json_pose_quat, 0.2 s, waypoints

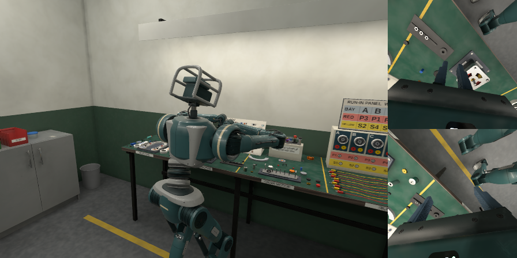R 319 -41 127, 2 0 -100, -97 26 -2, 100. L 445 97 131, 2 -1 -100, -71 71 -2, 23. Base. Camera -785 -731 611, 72 65 -23, 67 -74 2
{"right": {"position": [0.319, -0.041, 0.127], "rotation": [0.006, -0.610, 0.792, -0.008], "gripper": 0.100}, "left": {"position": [0.445, 0.097, 0.131], "rotation": [0.008, -0.383, 0.924, -0.009], "gripper": 0.023}, "base": [0.000, 0.000, 0.000]}

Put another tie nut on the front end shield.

{"left": {"position": [0.454, 0.079, 0.131], "rotation": [0.007, -0.456, 0.890, -0.009]}}
